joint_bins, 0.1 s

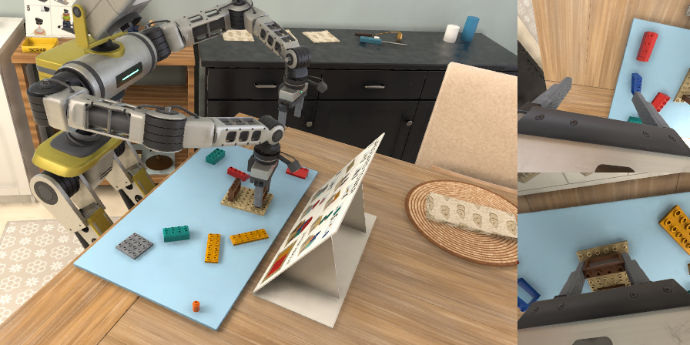R joints 93 4 -109 65 -79 75 -124, 509 4 42, 0 0 -100, 5 -100 0, 63. L joints 114 49 -120 89 -74 79 -154, 488 293 130, 0 0 -100, -14 -99 0, 110. Torso joints 327. Base. Camera 796 -969 835, -24 78 -58, 93 35 8

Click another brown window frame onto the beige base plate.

127 128 128 127 128 127 128 123 128 128 128 128 128 128 128 255 128 128 128 128
